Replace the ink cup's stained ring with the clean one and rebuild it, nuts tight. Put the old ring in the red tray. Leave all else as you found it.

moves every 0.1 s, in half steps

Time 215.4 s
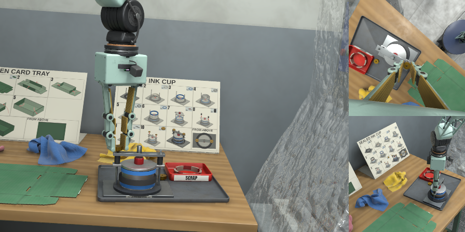C511 R466576548501600500411501455026e416406483

R500502500502580500500
R500502500502580500500
R500502500500580500500
R500502500500580500500
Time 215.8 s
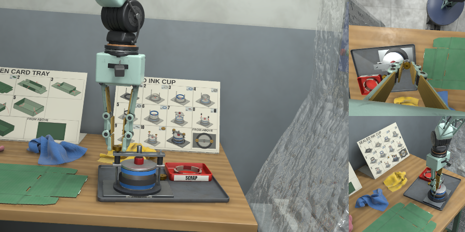C511 R466576548501600500401501515025e416406483

R500502500500580500500
R500502500502580502500
R500502500502578500500
R500502500500578500500
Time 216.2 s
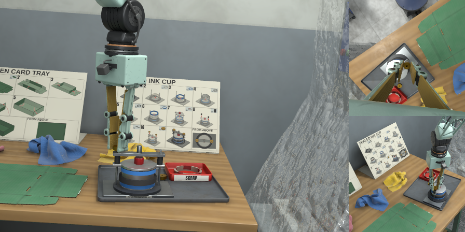C511 R466576548501600501428500569025e416406483

R500502500500580502500
R500502500500580502500
R500502500502580500500
R500502500502578500500
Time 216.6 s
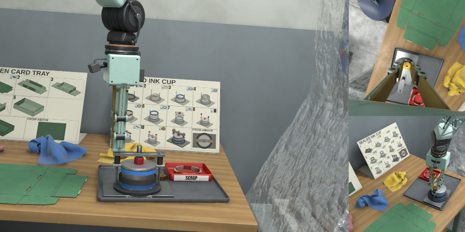C511 R466576548501600500481500598025e416406483

R500502500500578500500
R500502500500580500500
R500502500502580500500
R500502500502580500500
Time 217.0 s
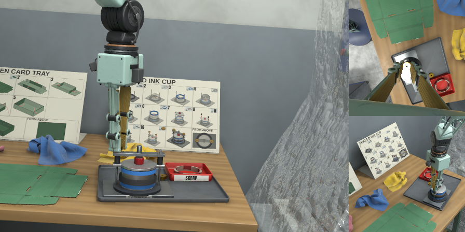C511 R466576548501600500541500591025e416406483

R500502500500578500500
R500502500500578500500
R500502500502580500500
R500502500502580500500
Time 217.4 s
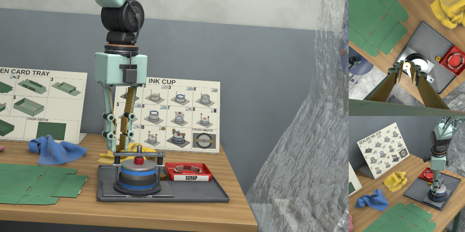C511 R466576548501600500586499551025e416406483

R500502500502580500500
R500500500500580500500
R500500500500578500500
R500500500502578500500
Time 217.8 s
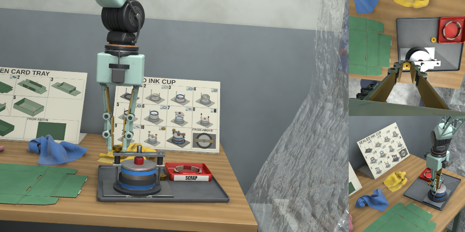C511 R466576548501600500600499492025e416406483

R500502500502570500510
R500502500500542500500
R500502500500514500500
R500500500
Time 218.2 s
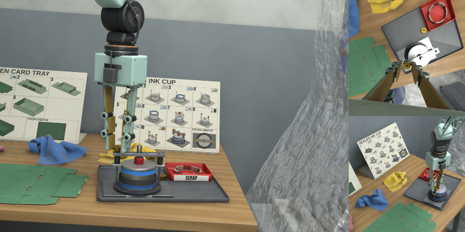C511 R466577548501600500591500458036e416406483

hold
hold
hold
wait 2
R500500500500466500500
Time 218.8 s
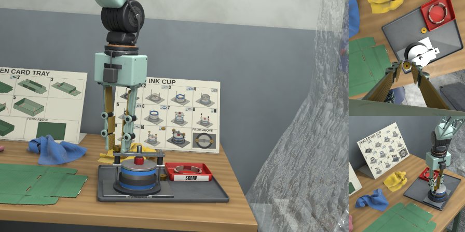C511 R466576548501600501591500459036e416406483

R500500500498432500500
R500500500498422500500
R500500500500422500500
R500500500500422500500
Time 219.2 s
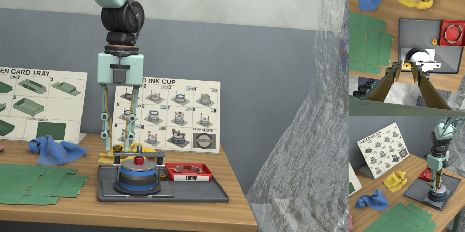C511 R466576548501600500599499513036e416406483

R500500500500420500500
R500500500500420500500
R500500500500422500500
R500500500500422500500
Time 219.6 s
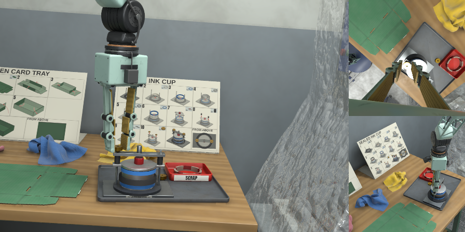C511 R466576548500600500578499562036e416406483

R500500500498422500500
R500500500498422500500
R500500500500422500500
R500500500500422500500
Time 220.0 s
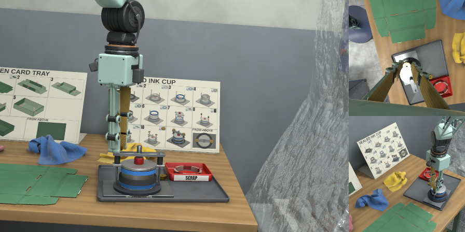C511 R466576548500600500521500598036e416406483

R500498500500422500500
R500500500500422500500
R500500500500422500500
R500500500500422500500
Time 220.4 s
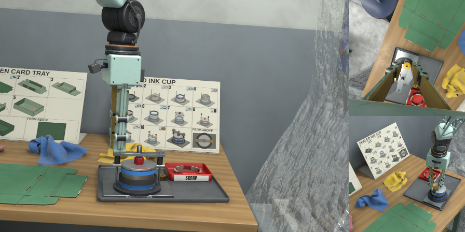C511 R466576548500600500469500595036e416406483

R500500500500422500500
R500500500500422500500
R500500500500422500500
R500500500498422498500
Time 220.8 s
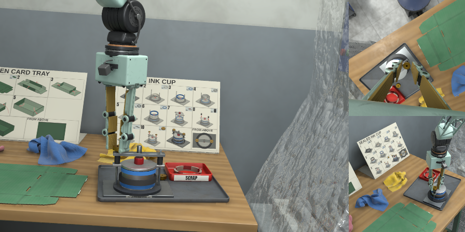C511 R466576548500600500416500554036e416406483

R500500500498422498500
R500500500500422500500
R502500500500422500500
R500500500500422500500
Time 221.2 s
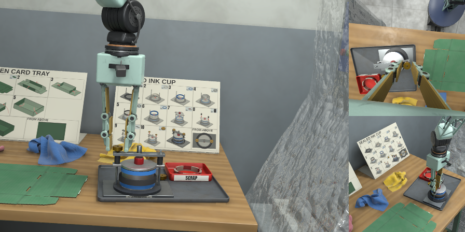C511 R466576548500600500400500504036e416406483

R498500500500422500500
R500500500500422500500
R500498500500422500500
R500500500498422500500
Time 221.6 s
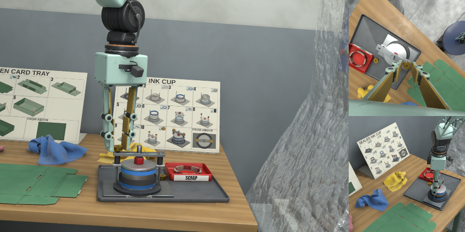C511 R466576548500600500420500440036e416406483

R500500500500422500500
R500500500500422500500
R500498498500422500500
R500500500500420500500
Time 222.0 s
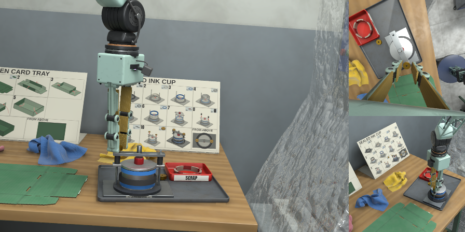C511 R466576548500600500462500407036e416406483

R500502500500422500500
R500500500500422500500
R500500500500422498500
R500500500500422498500
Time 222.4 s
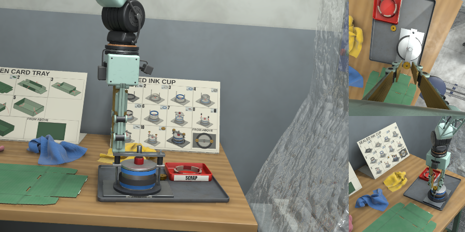C511 R466576548501600500529500404036e416406483

R500500500500434500484
R500500500500462500500
R500500500500500500500
R500500500500542500500
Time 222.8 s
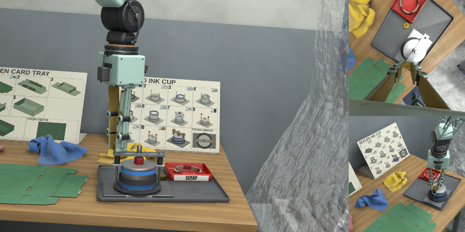C511 R466576548501600501555500417026e416406483

R500500500500570500500
R500500500500580500500
R500500500500580502492
R500500500500580502500
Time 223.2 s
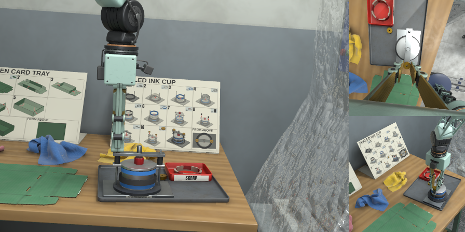C511 R466576548500600500501500400025e416406483

R500500500500578500500
R500500500500578498500
R500500500500578500500
R500500500502578500500
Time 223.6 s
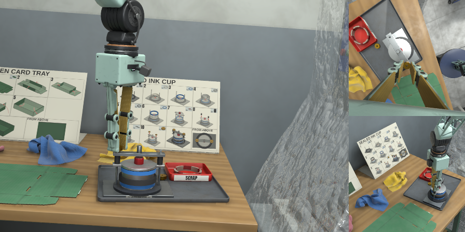C511 R466576548501600500444500417025e416406483

R500500500502578500500
R500500500500578500500
R500500500500578500500
R500500500502580500500
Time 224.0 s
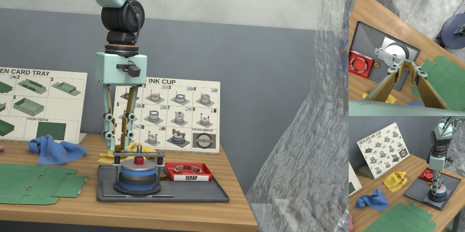C511 R466576548500600500410500457025e416406483

R500500500502580500500
R500500500500578500500
R500500500500578500500
R500500500500578500500
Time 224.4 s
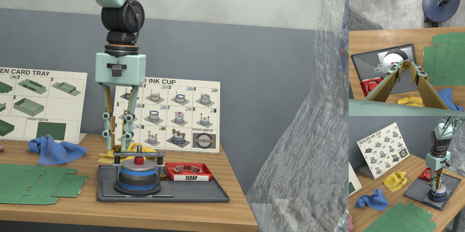C511 R466576548501600500401501517025e416406483

R500500500500578500500
R500500500500580500500
R500500500502580500500
R500500500502578500500
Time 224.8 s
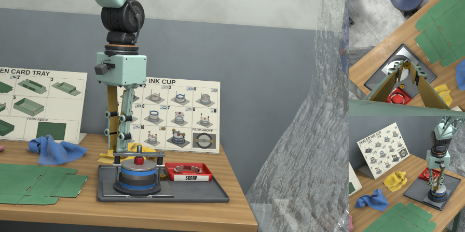C511 R466576548501600500435501576025e416406483

R500500500502578500500
R500500500500578502500
R500500500502578502500
R500500500502578500500
